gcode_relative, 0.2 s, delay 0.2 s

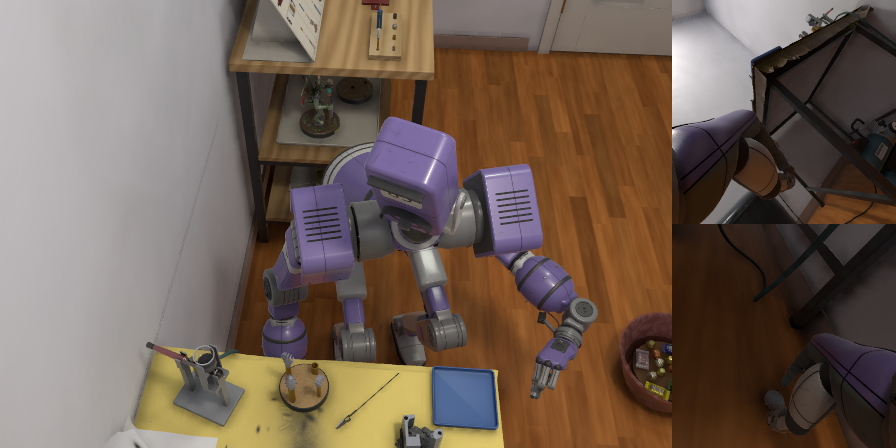R 225 -371 28, -9 -5 -99, 62 -79 -1, 21, tips 15 21 124, 15 72 125, 6 43 74, -10 40 66. L 400 265 412, 63 -43 -64, -36 57 -74, 0, tips 15 -38 124, 19 -49 125, 6 -44 68, -10 -41 60. Base. Camera 1009 -297 1827, -64 11 -76, 17 99 0

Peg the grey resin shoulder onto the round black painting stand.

T1 G91 G1 X-0.2 Y0.1 Z-4.7 A0.0 B0.0 C0.0 S20.9
